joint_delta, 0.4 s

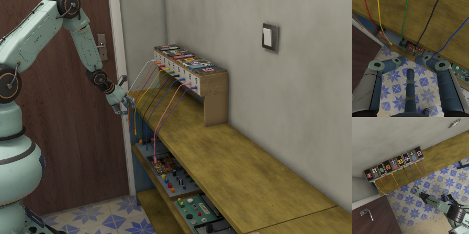R joints -35 45 109 29 -20 99, 497 339 820, 56 26 -79, 0 -95 -31, 24, tips 0 -20 146, 17 10 147, -17 10 146. Torso joints 277. Base. Camera 1 -1342 1460, 37 85 -37, 91 -42 -5

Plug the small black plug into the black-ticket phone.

R486513483612495577501t500500500i500500500m499500500 B500500500
